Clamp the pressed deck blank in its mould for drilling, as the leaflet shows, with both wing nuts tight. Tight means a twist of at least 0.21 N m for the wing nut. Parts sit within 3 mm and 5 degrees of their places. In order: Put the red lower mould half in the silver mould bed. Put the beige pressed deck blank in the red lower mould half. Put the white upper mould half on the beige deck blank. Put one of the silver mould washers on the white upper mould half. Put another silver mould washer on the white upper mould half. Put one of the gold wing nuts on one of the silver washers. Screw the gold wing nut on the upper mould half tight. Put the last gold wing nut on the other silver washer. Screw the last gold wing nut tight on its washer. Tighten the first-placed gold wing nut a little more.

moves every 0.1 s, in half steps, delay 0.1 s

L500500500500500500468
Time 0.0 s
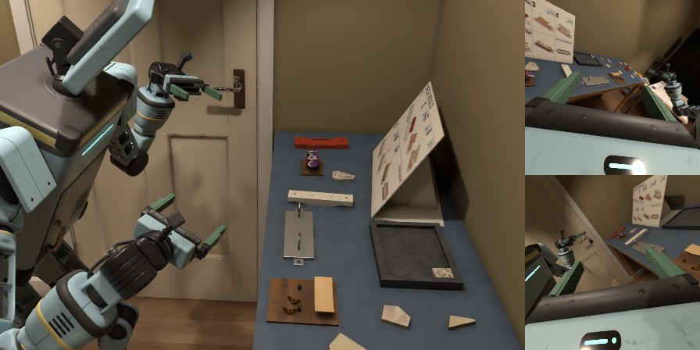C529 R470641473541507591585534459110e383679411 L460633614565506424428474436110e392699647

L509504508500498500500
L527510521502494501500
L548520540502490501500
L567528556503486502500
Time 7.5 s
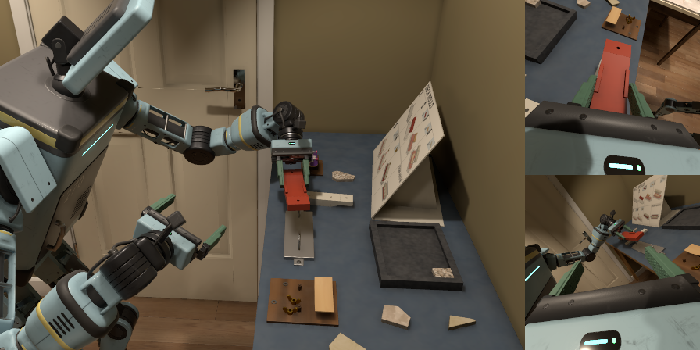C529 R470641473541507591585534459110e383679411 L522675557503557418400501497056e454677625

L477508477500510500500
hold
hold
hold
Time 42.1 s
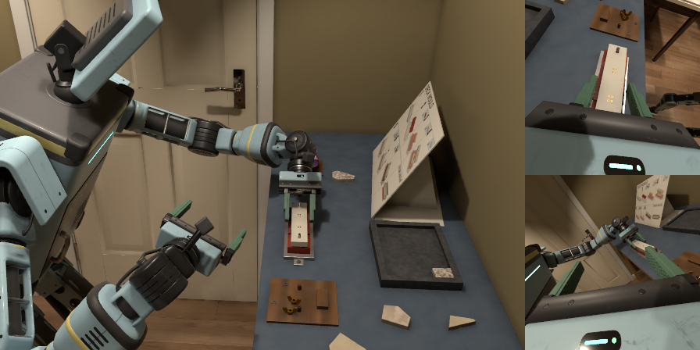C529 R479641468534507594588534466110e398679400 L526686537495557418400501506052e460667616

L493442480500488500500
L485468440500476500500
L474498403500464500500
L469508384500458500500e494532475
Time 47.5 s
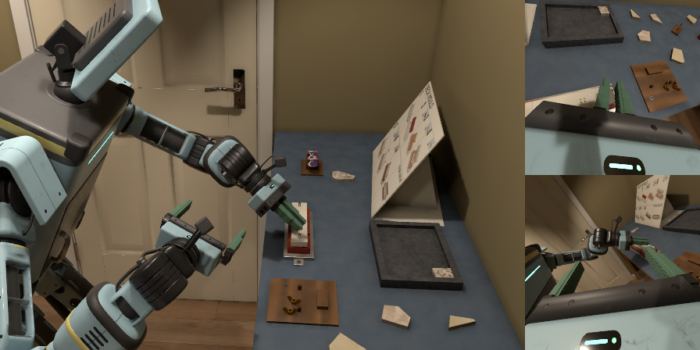C529 R479641468534507594588534466110e398679400 L526678520572558462454499411011e458675604

L509502633501476503500
L500506626502478501500
L490506610502480501500
L481504582502484501500
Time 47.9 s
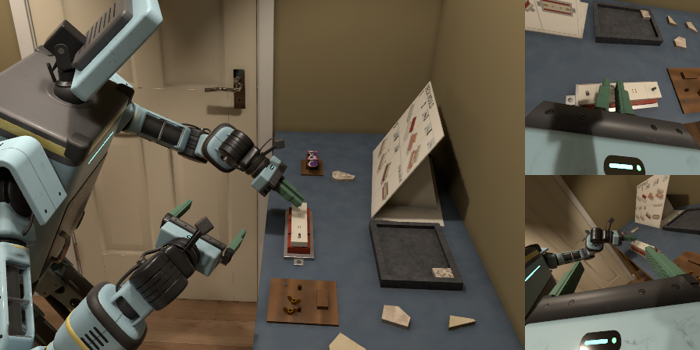C529 R479641468534507594588534466110e398679400 L527678547577559475470500405011e452675622

L479504550500490500500e478496541
L488502523
hold
L500500500
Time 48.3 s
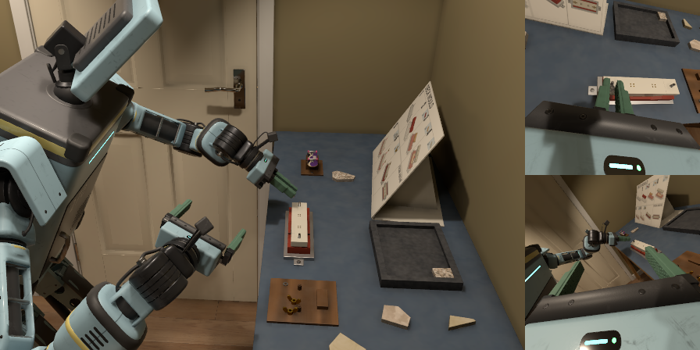C529 R479641468534507594588534466110e398679400 L523679557578559480475500403011e446675631

hold
hold
L508504498
L515506495
L517506494499500502500
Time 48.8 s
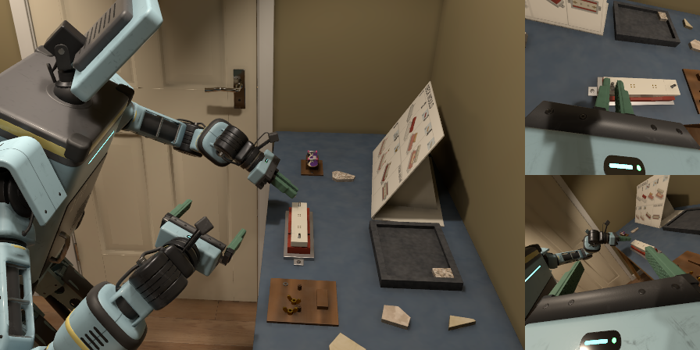C529 R479641468534507594588534466110e398679400 L525680557578560480476500403011e446675631

L515508495
L512510495
L507512497
L504510498
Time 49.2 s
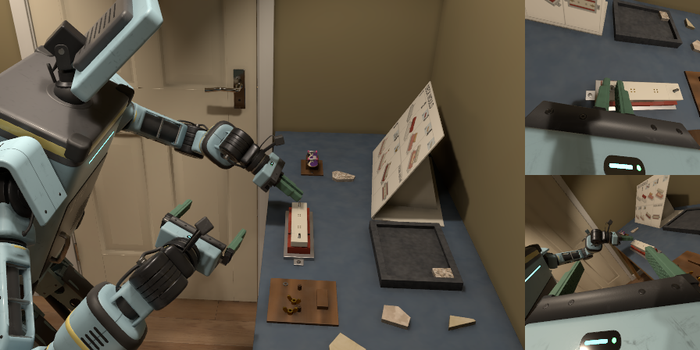C529 R479641468534507594588534466110e398679400 L528681556577560480476499403011e448675629

L504510498
L503510499
L500510500
hold
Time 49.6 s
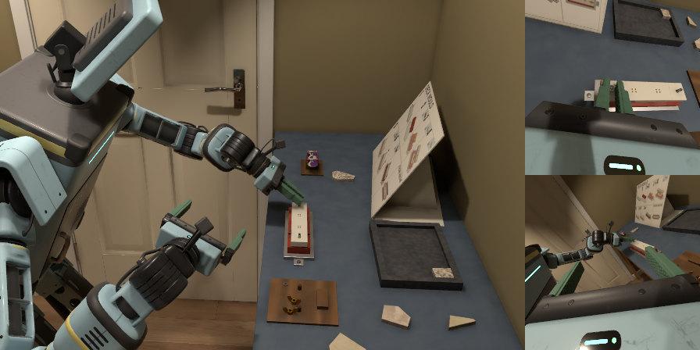C529 R479641468534507594588534466110e398679400 L528684555577560480476499403011e447676629

hold
hold
L500504500
L500506500
L500508500
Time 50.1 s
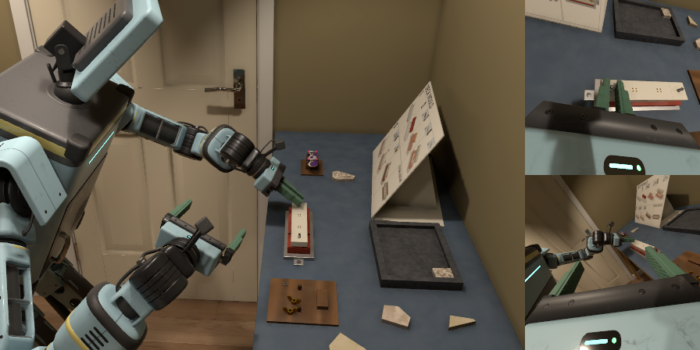C529 R479641468534507594588534466110e398679400 L528684555577560480476499403011e447676629

L500506500
hold
hold
hold
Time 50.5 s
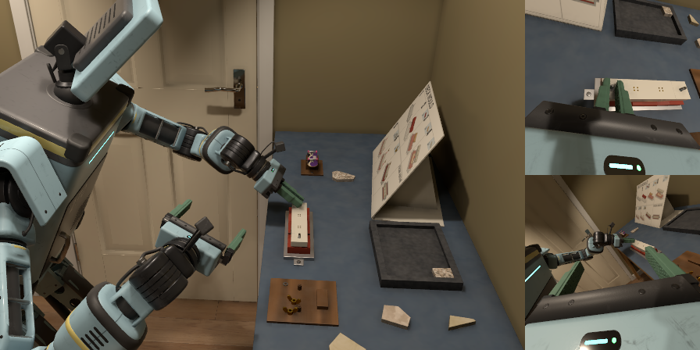C529 R479641468534507594588534466110e398679400 L528685555577560480476499403011e446677629

L500500500500500500507
hold
hold
hold
L497490501
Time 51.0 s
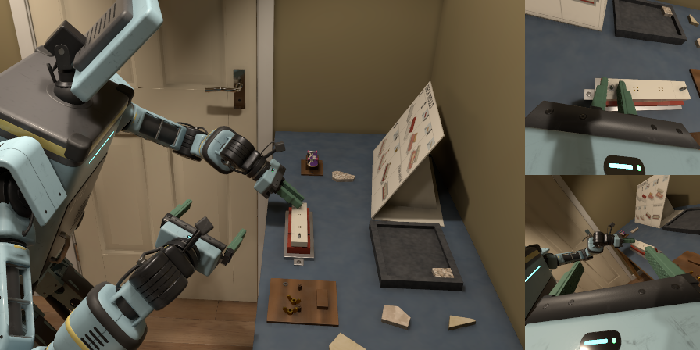C529 R479641468534507594588534466110e398679400 L528685555577560480476499403018e446677629

L495470501
L488462481498504499500
L482470445500510500500
L476482407500518500500
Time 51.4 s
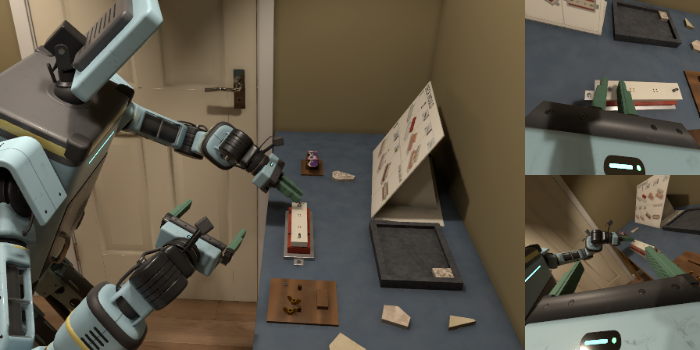C529 R479641469534507594588534466110e398679400 L527680554577560479475499403018e448676628

L479490383501522498500
L479498371499524497500e531502425
L480498369499524497500
L480502369499524497500
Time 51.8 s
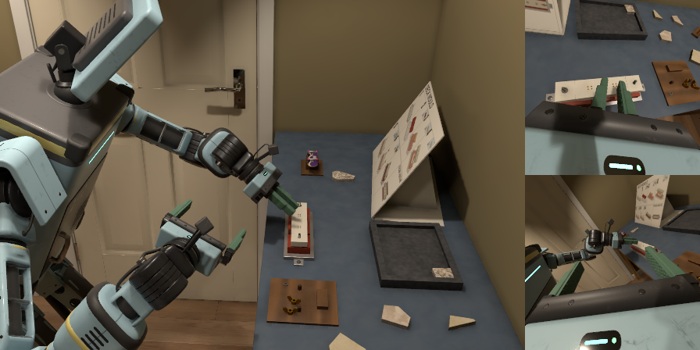C529 R479641468534507594588534466110e398679400 L522678531574559467460499408018e454676614

L478506368499526497500
L479518376499524497500
L481532391499522497500
L484540414498518499500
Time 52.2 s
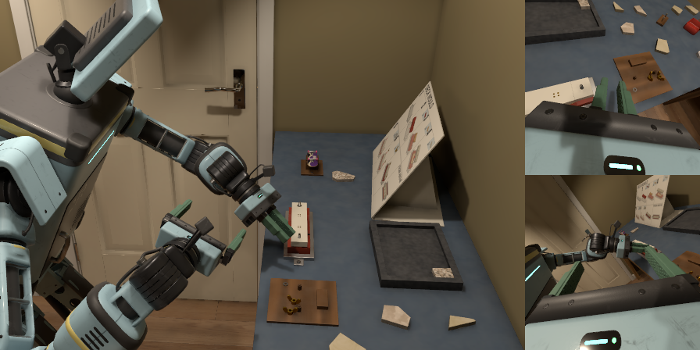C529 R479641468534507594588534466110e398679400 L517680503568558455444500417018e458677597

L489536440498512499500
L494524466498506499500
hold
hold
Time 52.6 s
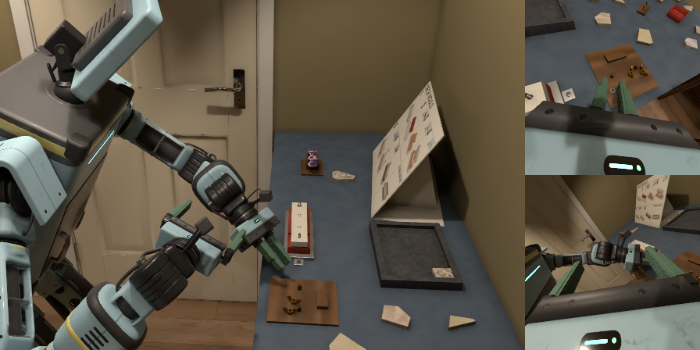C529 R479641468534507594588534466110e398679400 L515687489564557448437500422018e457678588

hold
hold
L505512491
L507524484499500502500
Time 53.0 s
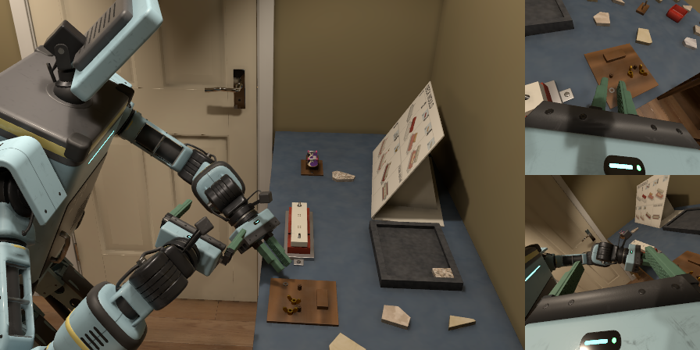C529 R479641468534507594588534466110e398679400 L515687489564557448437500423018e457679588

L506532485
L504532493e496506500
L500528500e500502507
L501520503e503498511
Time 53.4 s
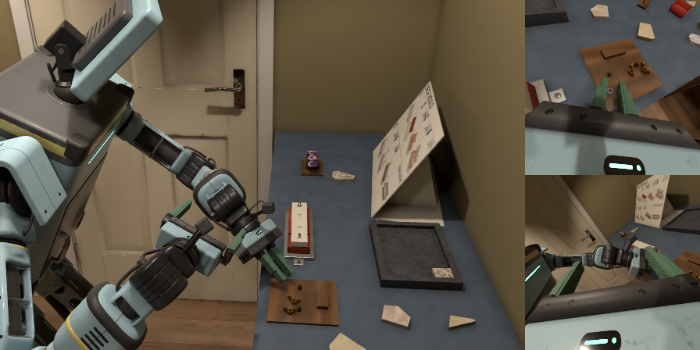C529 R479641468534507594588534466110e398679400 L516693486563557448437499423018e456680586

L500510500
hold
hold
hold
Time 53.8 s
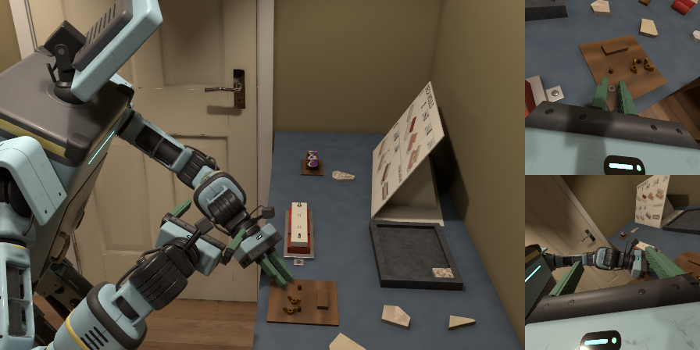C529 R479641468534507594588534466110e398679400 L516695486564557447437499422018e456680587

L500504500500502500492
hold
hold
L499504502502500501497
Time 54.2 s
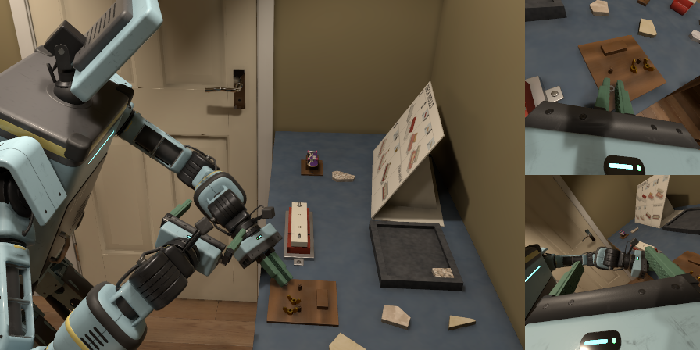C529 R479641468534507594588534466110e398679400 L516695486563556447436499423011e456680587

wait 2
L502498501
L502488501
L500474500
L498462499
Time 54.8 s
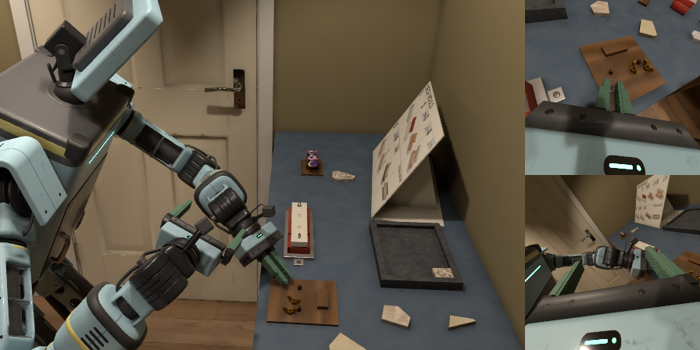C529 R479641468534507594588534466110e398679400 L516694486563557447436499423010e457679587

L500460500
L503466499
L501480498
L500490500
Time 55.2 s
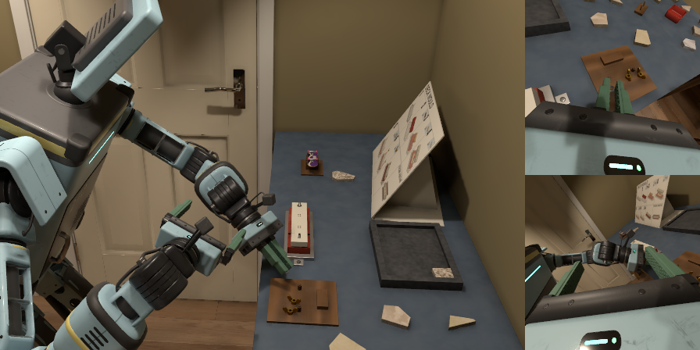C529 R479641468534507594588534466110e398679400 L516686486563557447436499423010e459676587

hold
L500500500
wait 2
L512492512500496500500
L523484528500494500500
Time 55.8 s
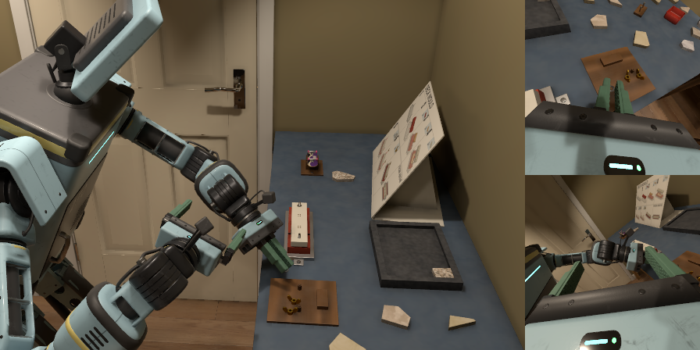C529 R479641468534507594588534466110e398679400 L516686486563557447436499423010e459676586

L534474548500492500500
L538470565501490503500
L529474585501486503500
L515486600503482502500e497494568
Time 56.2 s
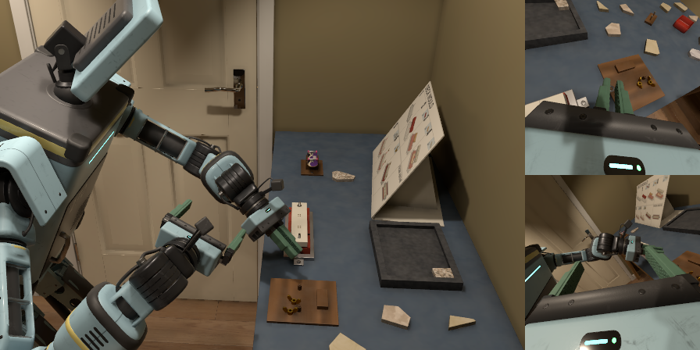C529 R479641468534507594588534466110e398679400 L523681496566557451441499419010e461673592

L501498600503482502500
L490502583502486501500
L488506560502490501500
L490502541502494501500
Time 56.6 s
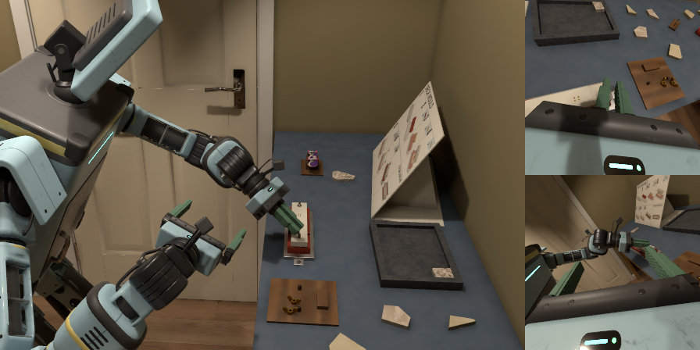C529 R479641469534507594588534466110e398679400 L523679516570559460451500413010e459673606

L495500520
hold
hold
hold
hold
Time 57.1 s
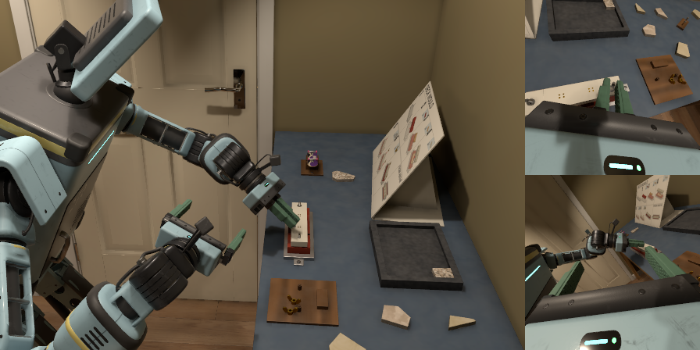C529 R479641468534507594588534466110e398679400 L522679521571559462453500412010e457674610

L506502494
L511504490497500501500
L513504489
L512504491
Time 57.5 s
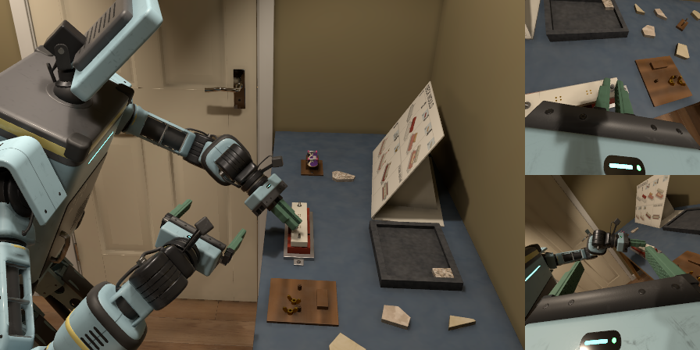C529 R479641468534507594588534466110e398679400 L524680520571559462453499412010e458674609

L510508492498500499500
L506512494
L504512498
L502508497
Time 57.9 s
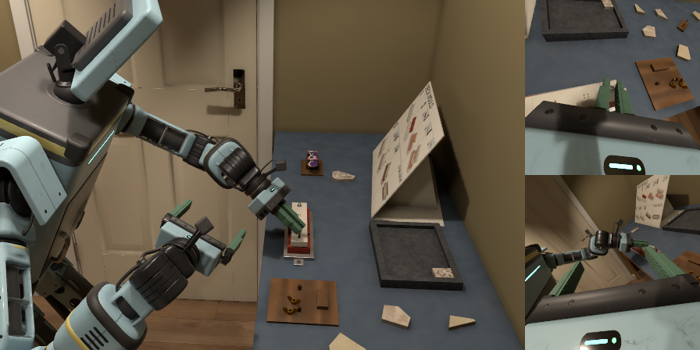C529 R479641468534507594588534466110e398679400 L526682518571559461453498412010e458675607

L501508498
L501510498
hold
hold
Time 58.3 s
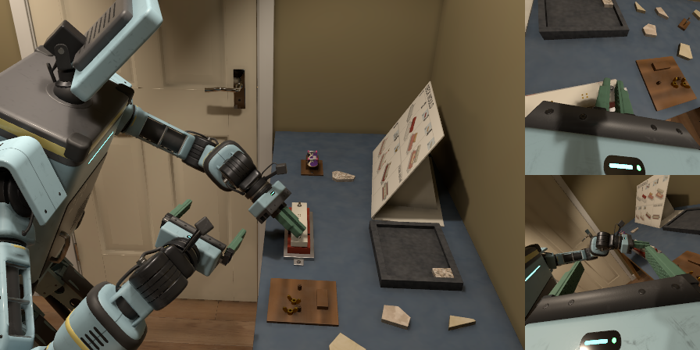C529 R479641468534507594588534466110e398679400 L526684518571559461453498412010e457675607

hold
L499504502
L499508502
L500508500
L500506500
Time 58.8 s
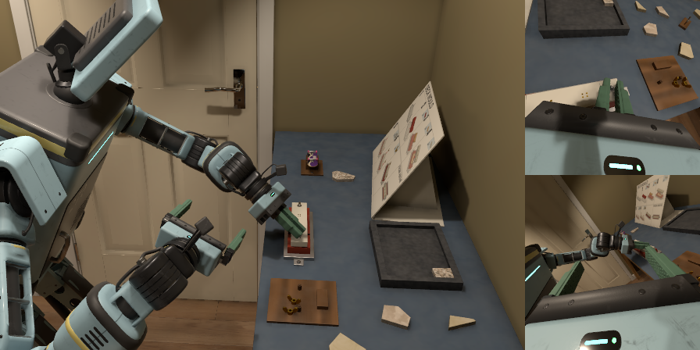C529 R479641468534507594588534466110e398679400 L526685518571559461453498412010e457676607

hold
L500502500
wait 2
L500500500500500500510
hold
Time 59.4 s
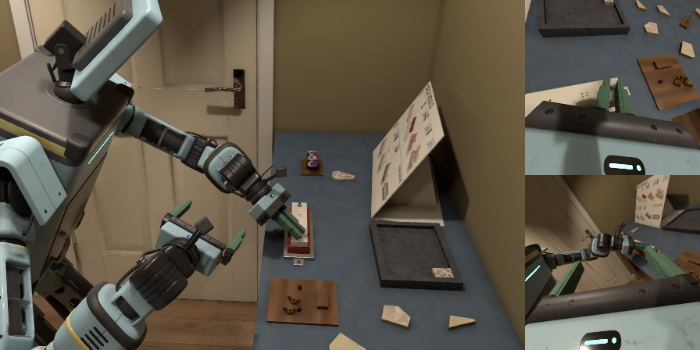C529 R479641468534507594588534466110e398679400 L526685518571559461453498412010e457676607

hold
hold
L500492500
L497476501
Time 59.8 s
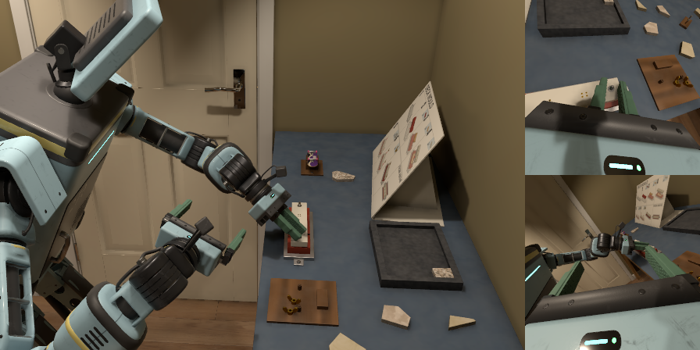C529 R479641468534507594588534466110e398679400 L526685518571559461453498412020e457676607

L489462503503496507500
L477458503508492518500
L469466500514486532500
L466480498518482541500e538448448
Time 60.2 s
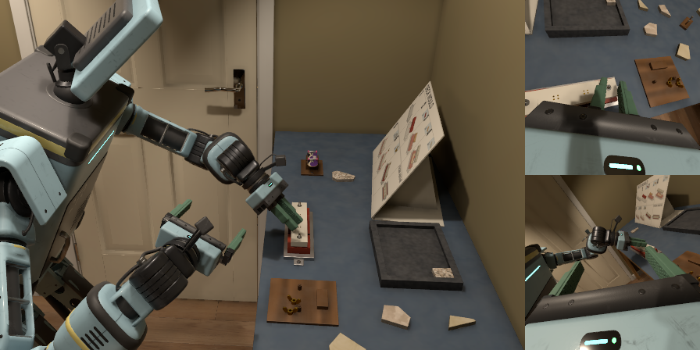C529 R479641469534507594588534466110e398679400 L522678519567566466457498410020e459673605

L465488496519480546500e540434449
L464492495520478549500e539424451
L462494494517478550500e532424454
L462494494514478550500e524432456
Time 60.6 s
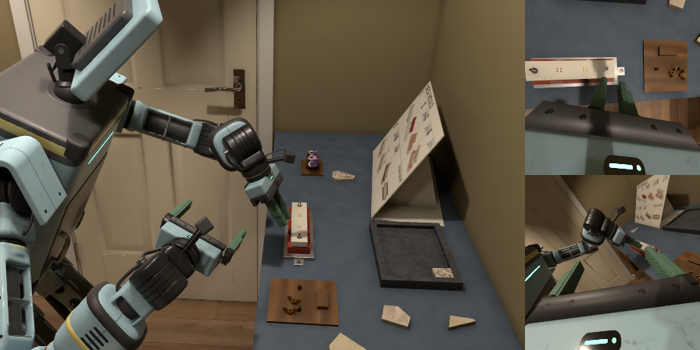C529 R479641468534507594588534466110e398679400 L516676518547587483469498405020e467660594

L462494494513480549500e518436462
L465496493510482546500e513442466
L471494494508484537500e507452472
L477496496506488529500e505462480
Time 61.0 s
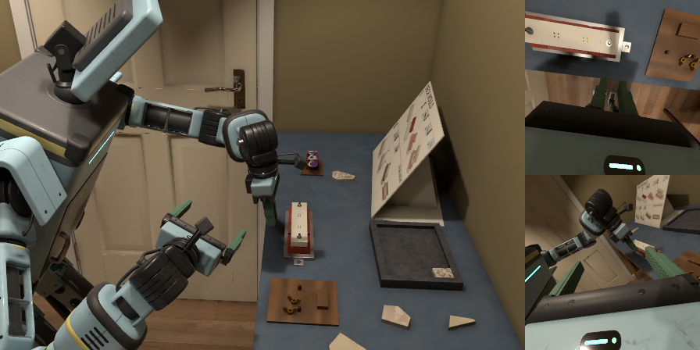C529 R479641468534507594588534466110e398679400 L507675516512599498486500401020e472646586

L486498496503492518500e503472490
Le502490497
hold
hold
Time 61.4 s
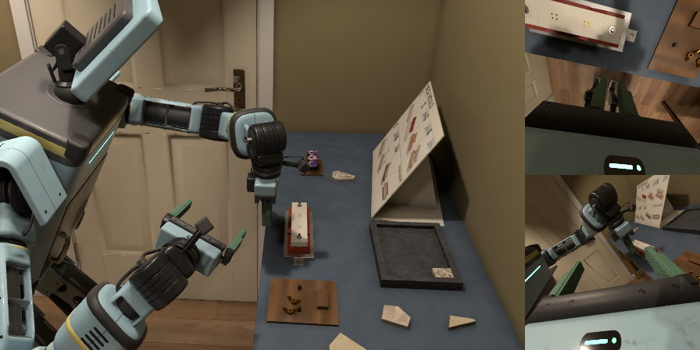C529 R479641468534507594588534466110e398679400 L504674516501600501491501400020e472640583

hold
B502501496
L500500500 B507505485
B515510469
B523514453
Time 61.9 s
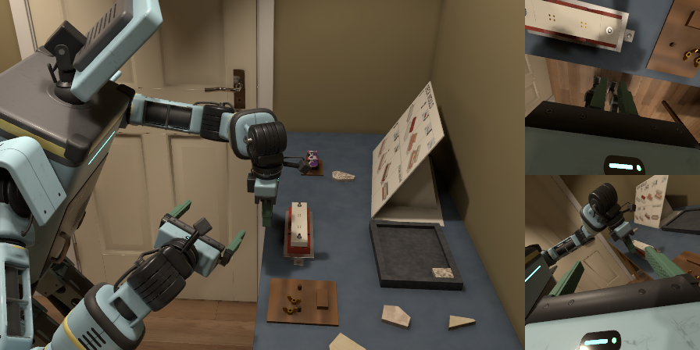C529 R479641467535507593587534465110e397679400 L505674514501600501489501401020e475640582

B529517442
B533519434
B534520431
B533519431
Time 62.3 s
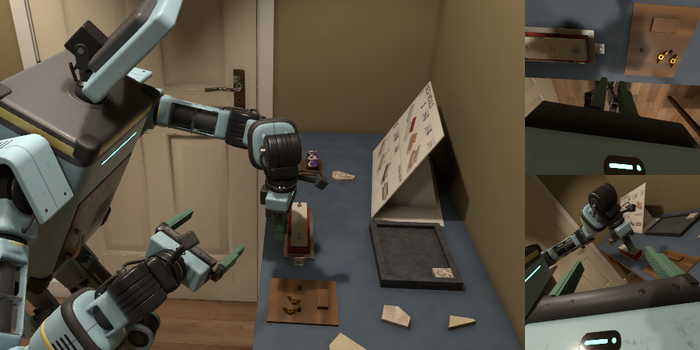C529 R480641456550507586580534451110e388679403 L513674498501600501473501404020e494640570

B531518436
B526516445
B519512460
B512507475
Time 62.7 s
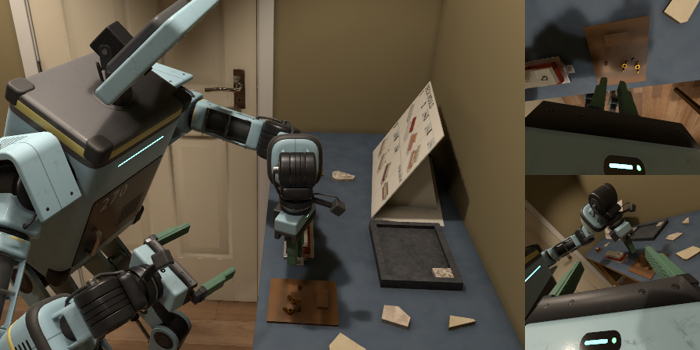C529 R479641442566507575569534436110e377679408 L519674477501600500455501411020e514640551

B505503490
hold
hold
hold
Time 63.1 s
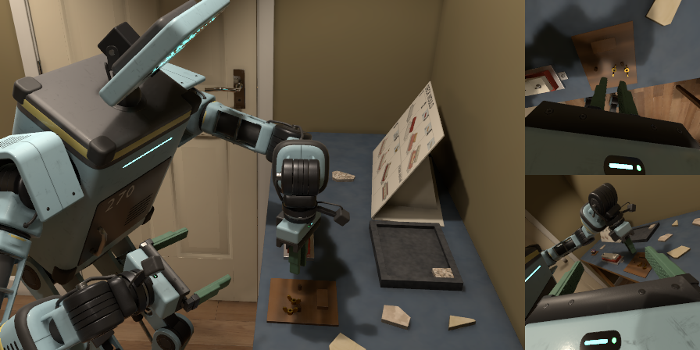C529 R478641439569507572566534433110e375679409 L520674472501600501451501413020e518640546

hold
L500504500
L500514500e502498504
L500530500e506494510
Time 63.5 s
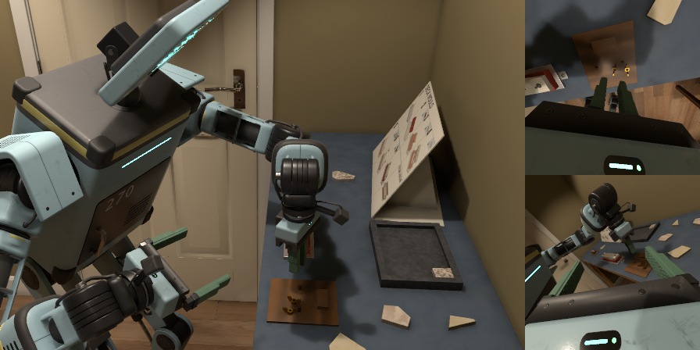C529 R478641439569507572567534433110e375679409 L519674472501600500451501413020e518640547

L502544501e507492511
L502554501e506504510
L502548501e501514505
L500534500
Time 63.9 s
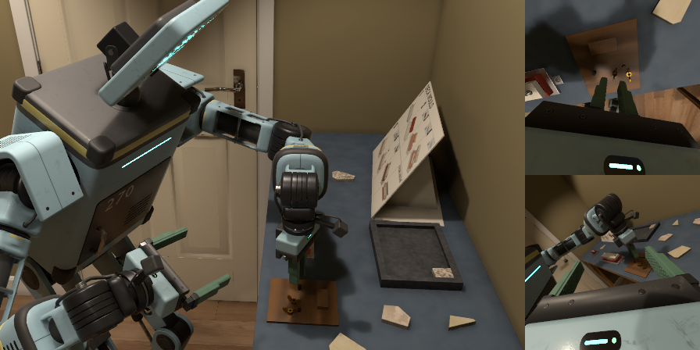C529 R478641439569507572567534433110e375679409 L520683472501600501451501413020e519640549

L500516500
hold
hold
L495514497497500501500
